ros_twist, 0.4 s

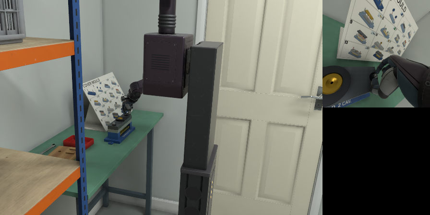R 391 -458 92, -1 -1 -100, 74 -67 0, 6, tips 14 26 90, 16 52 92, 6 38 53, -8 35 47, -18 35 43. Base. Camera -247 1107 663, 25 -92 -30, -96 -28 4

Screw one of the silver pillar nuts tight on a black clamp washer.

twist: {linear: {x: 0.003, y: 0.000, z: 0.000}, angular: {x: 0.03, y: 0.01, z: 1.47}}
gripper: {position: 0.009}
thumb: {thumb_x: 0.001, thumb_y: 0.003, thumb_z: 0.000}
index: {index_x: -0.002, index_y: 0.004, index_z: 0.000}
middle: {middle_x: 0.000, middle_y: 0.000, middle_z: 0.003}
ring: {ring_x: 0.000, ring_y: 0.000, ring_z: 0.003}
little: {little_x: -0.001, little_y: 0.000, little_z: 0.003}
cmd_vel: {linear: {x: 0.000, y: 0.000}, angular: {z: 0.000}}
